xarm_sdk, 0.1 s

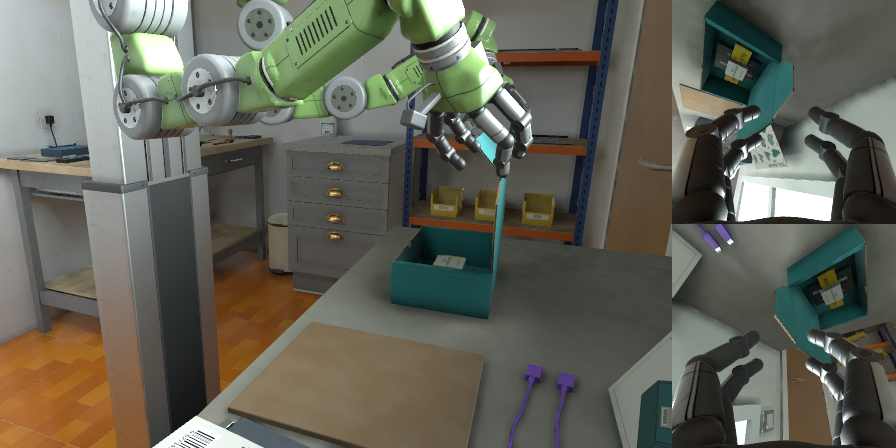R 625 -175 1109, 32 52 -79, -85 52 0, 51, tips 18 -34 146, 18 34 147, -18 34 146, -18 -34 147. L 618 171 1111, 33 -51 -79, 83 56 -1, 52, tips 18 34 146, 18 -34 146, -18 -33 146, -18 33 146. Base. Camera 682 -833 1189, -37 89 -27, 92 38 1
right.set_servo_cartesian([624.8, -175.4, 1109.3, 179.7, 37.6, -121.7])
right.set_gripper_position(347)
right.move_thumb(18.5, -33.6, 146.4)
right.move_index(18.4, 33.8, 146.6)
right.move_middle(-18.4, 33.7, 146.5)
right.move_ring(-18.4, -33.5, 146.6)
left.set_servo_cartesian([618.0, 171.0, 1110.6, -179.0, 37.7, 124.7])
left.set_gripper_position(348)
left.move_thumb(18.5, 34.1, 146.4)
left.move_index(18.4, -33.5, 146.2)
left.move_middle(-18.4, -33.4, 146.2)
left.move_ring(-18.4, 33.4, 146.4)
base.move(0.0, 0.0, 0.0)

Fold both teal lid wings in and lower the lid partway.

right.set_servo_cartesian([634.2, -151.7, 1072.9, 180.6, 38.6, -121.1])
right.move_thumb(18.5, -33.3, 146.6)
right.move_index(18.4, 33.6, 146.6)
right.move_middle(-18.4, 33.8, 146.4)
right.move_ring(-18.4, -33.3, 146.5)
left.set_servo_cartesian([628.7, 147.9, 1074.2, -180.6, 38.4, 123.6])
left.set_gripper_position(351)
left.move_thumb(18.4, 34.3, 146.4)
left.move_index(18.4, -33.1, 146.6)
left.move_middle(-18.4, -33.0, 146.6)
left.move_ring(-18.4, 33.3, 146.3)
base.move(0.0, 0.1, 0.0)
